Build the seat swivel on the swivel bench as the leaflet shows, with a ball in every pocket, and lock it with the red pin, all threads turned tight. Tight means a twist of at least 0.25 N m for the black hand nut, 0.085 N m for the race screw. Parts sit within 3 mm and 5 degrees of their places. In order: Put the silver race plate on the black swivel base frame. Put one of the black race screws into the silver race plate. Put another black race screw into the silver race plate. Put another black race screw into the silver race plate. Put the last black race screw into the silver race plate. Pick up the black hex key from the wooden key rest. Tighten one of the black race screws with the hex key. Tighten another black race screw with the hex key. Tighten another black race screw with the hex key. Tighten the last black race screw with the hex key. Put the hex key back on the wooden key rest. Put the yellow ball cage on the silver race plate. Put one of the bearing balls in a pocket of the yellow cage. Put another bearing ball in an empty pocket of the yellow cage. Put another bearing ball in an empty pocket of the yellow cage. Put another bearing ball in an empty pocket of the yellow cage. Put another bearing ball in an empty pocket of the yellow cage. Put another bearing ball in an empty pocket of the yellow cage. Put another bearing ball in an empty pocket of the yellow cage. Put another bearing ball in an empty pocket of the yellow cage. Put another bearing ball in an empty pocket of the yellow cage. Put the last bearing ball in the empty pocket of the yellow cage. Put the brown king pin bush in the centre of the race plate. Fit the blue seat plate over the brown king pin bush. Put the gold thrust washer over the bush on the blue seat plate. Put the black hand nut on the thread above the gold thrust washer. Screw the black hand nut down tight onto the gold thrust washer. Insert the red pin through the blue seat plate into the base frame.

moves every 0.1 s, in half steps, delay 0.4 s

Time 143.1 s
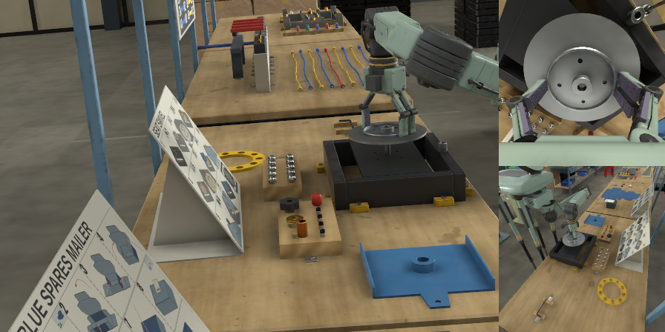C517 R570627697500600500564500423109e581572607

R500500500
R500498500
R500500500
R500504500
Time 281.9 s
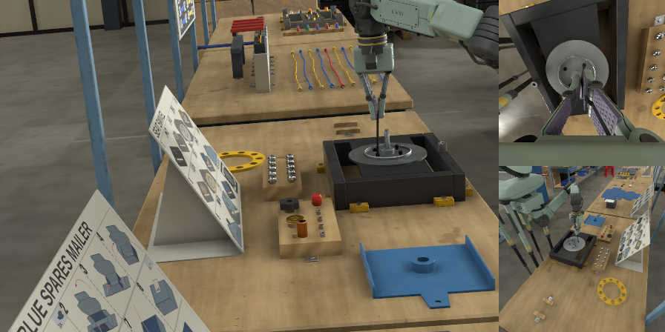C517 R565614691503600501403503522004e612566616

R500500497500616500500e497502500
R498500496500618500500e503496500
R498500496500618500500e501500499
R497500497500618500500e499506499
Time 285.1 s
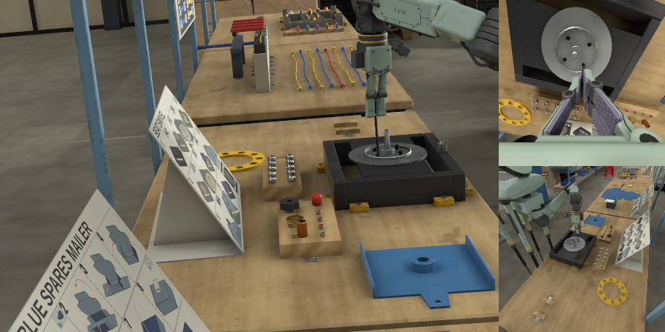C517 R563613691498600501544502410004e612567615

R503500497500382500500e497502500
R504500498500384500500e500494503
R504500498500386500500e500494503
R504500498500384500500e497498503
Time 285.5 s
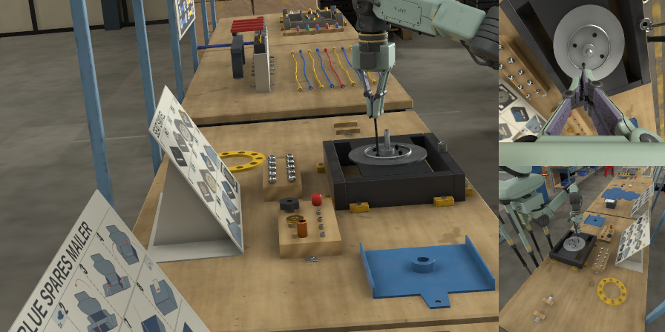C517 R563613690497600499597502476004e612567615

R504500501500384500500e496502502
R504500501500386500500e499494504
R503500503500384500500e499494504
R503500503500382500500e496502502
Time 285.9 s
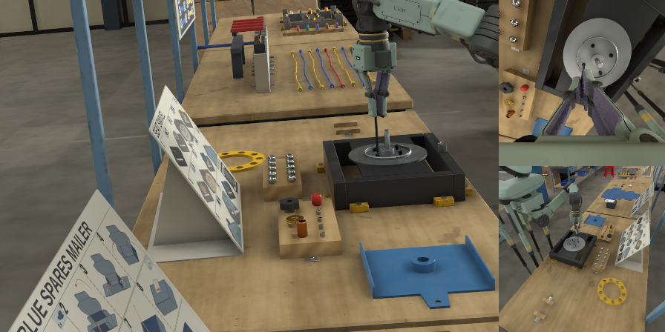C517 R564613690499600497580502560004e612566616

R503500503500382500500e496504502
R502500504500386500500e496506499
R502500504500384500500e500500500
R499500504500382500500e501498501
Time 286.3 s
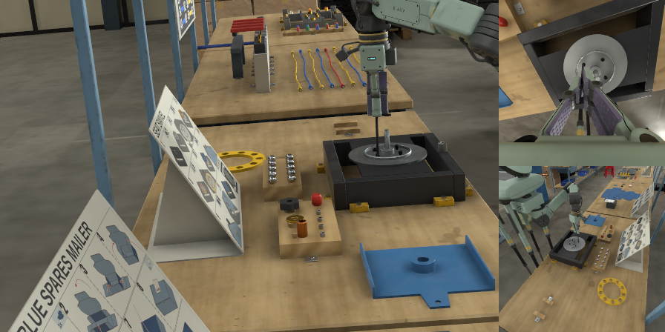C517 R565613690501600498505502600004e611566616

R499500504500382500500e499504499
R499500504500392500500e497506497
R499500501500432500500
hold
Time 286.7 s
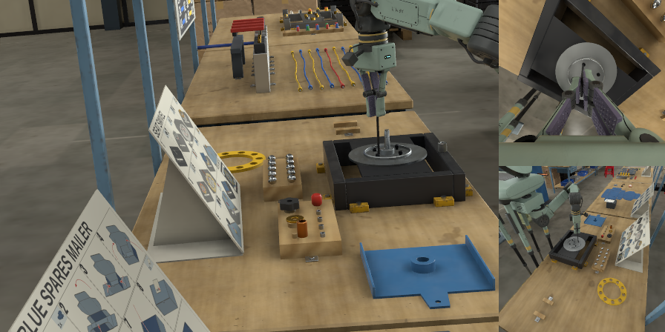C517 R565613691503600500420502559004e611566616

R500502500500496500500
R500506500
R500508500
R500510500
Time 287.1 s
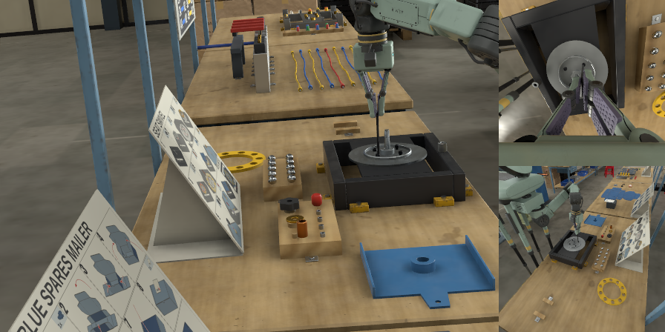C517 R565613691503600501403502523004e612566616

R500512500
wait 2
R500504500
R500496500
R497494500499500499500
R496496499499500499500
R497498500499500499500
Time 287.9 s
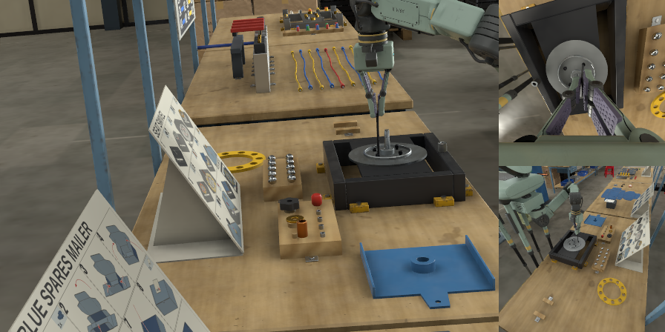C517 R565613692502600501403502522004e612566616

hold
hold
hold
hold
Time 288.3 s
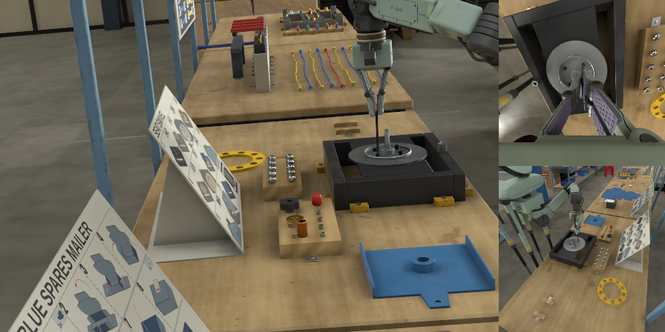C517 R564612691503600500403503522004e611565617

R500502500
hold
R500502500
R500504500
hold
R500504500
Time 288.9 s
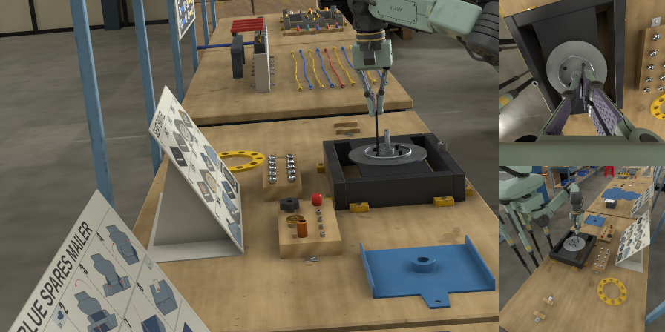C517 R564612692503600500403503522004e611565617

hold
R500504500
hold
hold
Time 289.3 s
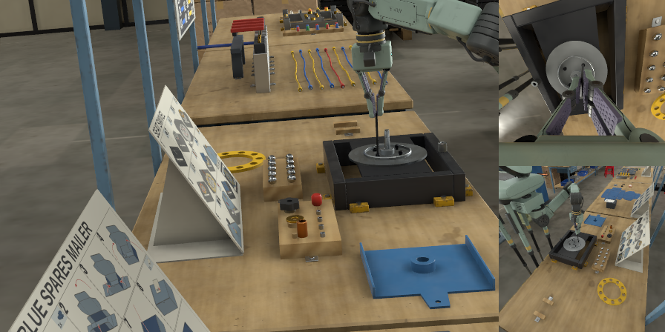C517 R564613692503600500403503522004e611565617

hold
hold
R500502500500500500508
hold
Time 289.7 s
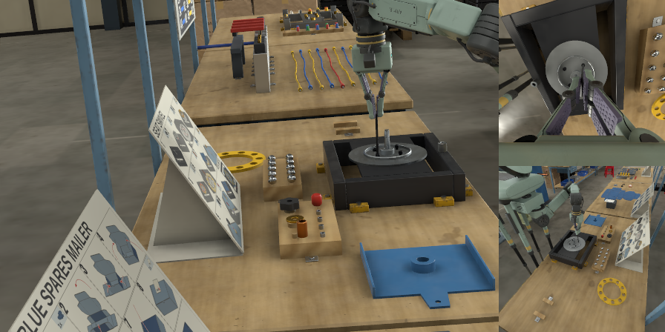C517 R564613692503600500403503522004e611565617

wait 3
R499502499
R499504499
R499508499
R500510500499500501500
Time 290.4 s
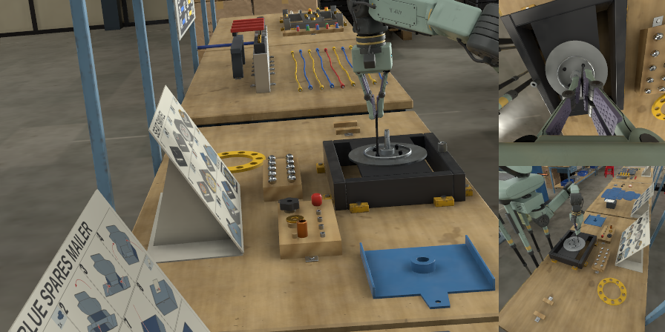C517 R564614691503600500403503522005e611565617

R500510500
R500508497
R500510497
hold
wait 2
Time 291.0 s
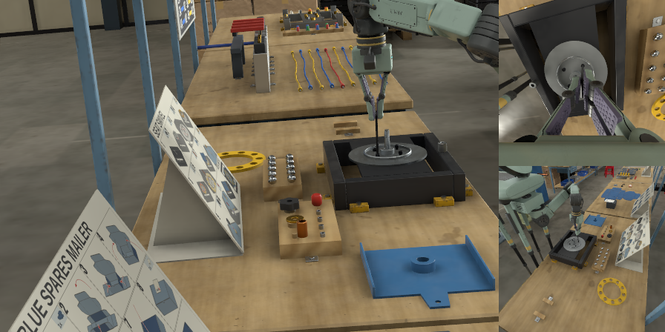C517 R564615692502600500403502522005e611566616

R500502500
R499500499499500499490
hold
R500498500
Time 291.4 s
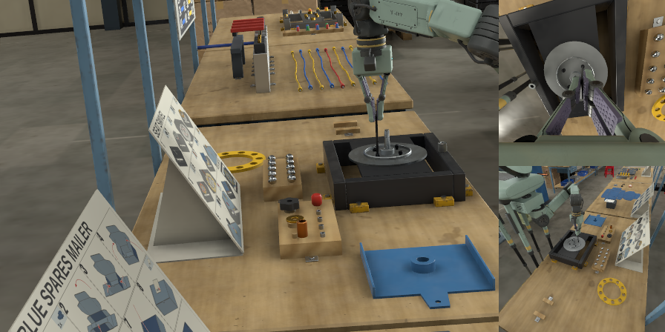C517 R564615691503600500403502522005e611566616

hold
R500500500
hold
hold
hold
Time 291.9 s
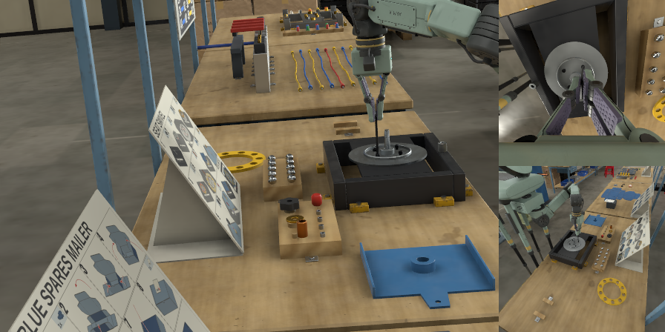C517 R564615691503600499403503522004e611565617

R500500500501548501500e483532492
R503498500501598501500
R503500500500618500500
R501500499500618500500e480532498
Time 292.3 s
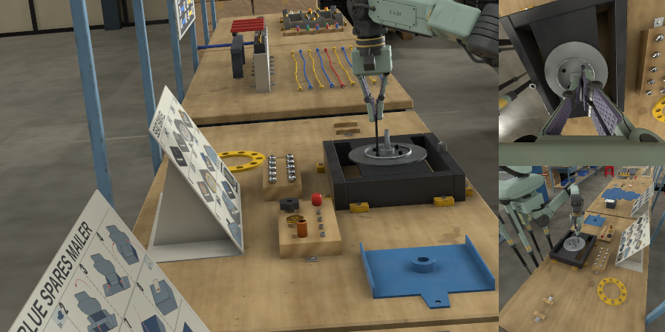C517 R564615691503600499403503522004e611565617

R501500499500616500500e499506499
R501500499500620500500e503504497
R501500499500620500500e505502497
R500500497501616499500e508498497
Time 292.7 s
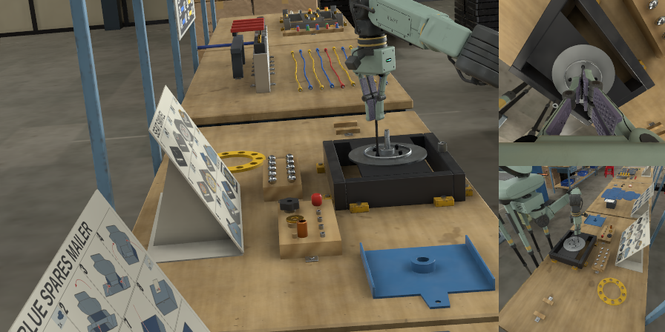C517 R564615691501600497457503590004e605575615

R500500497501620499500e510496495
R500500497500620500500e504504496
R500500497500616500500e503508497
R499500499499618499500e505500497
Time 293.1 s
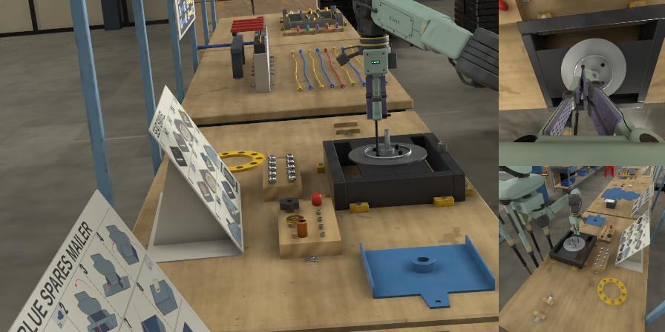C517 R564615690499600498544503590004e606575615

R499500499499618499500e503502497
R499500499499618499500e497510497
R499500499499618499500e501502499
R497500500499618499500e501498499
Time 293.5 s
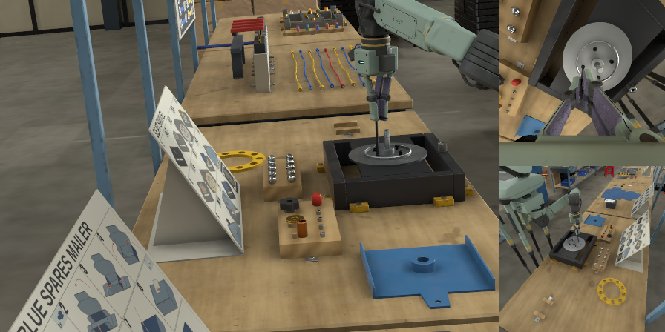C517 R564615690497600499594503534004e607576613

R497500500500620500500e503496500
R497500500500618500500e497504500
R499500501500618500500e499498501
R499500501499620501500e497496503
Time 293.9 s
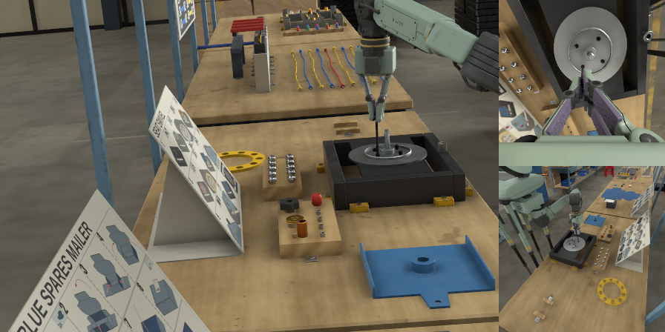C517 R563615690498600502580503439004e607577613

R500500503499618501500e493500505
R500500503499618501500e493500505
R500500503500616500500e480520504
R501498501500610500500
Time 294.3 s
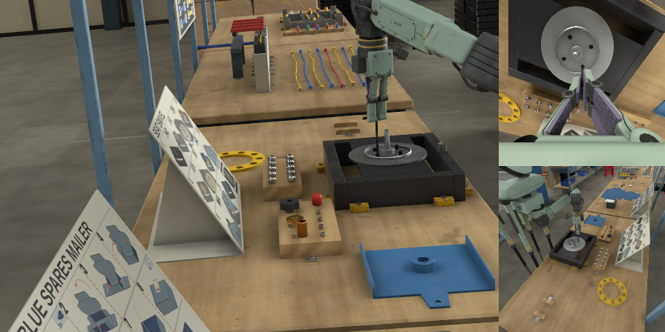C517 R563615690500600503514503401004e607577613

R500494500499562501500
R500490500499504501500
R500490500500448500500e521466497
R499496499500406500500e538446496
